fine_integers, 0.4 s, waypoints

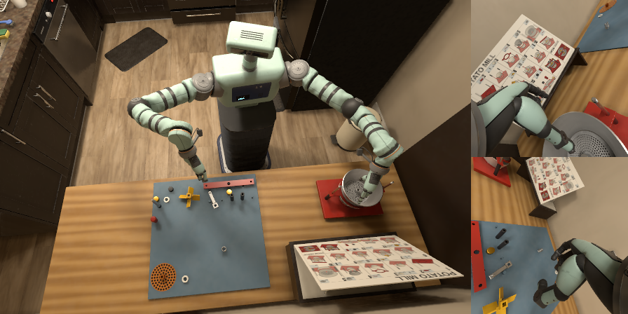R 508 -293 287, 3 -14 -99, 91 42 -3, 28, tips 13 12 90, 13 67 92, 5 36 62. L 673 332 243, 1 -1 -100, -90 43 -2, 61, tips 13 11 103, 13 -89 104, 5 -37 62. Base. Camera 888 -202 1207, -42 6 -90, 17 98 -1
50808,-29314,28673,16325,25618,-1576,2760,1283,1156,9031,1295,6713,9163,544,3640,6207,67317,33176,24262,-16712,26526,-234,6063,1261,1052,10320,1320,-8888,10382,480,-3655,6242,0,0,0

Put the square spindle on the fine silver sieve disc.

50830,-29353,28642,16329,25624,-1569,2784,1239,1111,9046,1275,6715,9155,546,3659,6178,67331,33106,24282,-16710,26522,-223,6094,1265,1070,10352,1304,-8832,10394,479,-3654,6230,157,-685,-1663
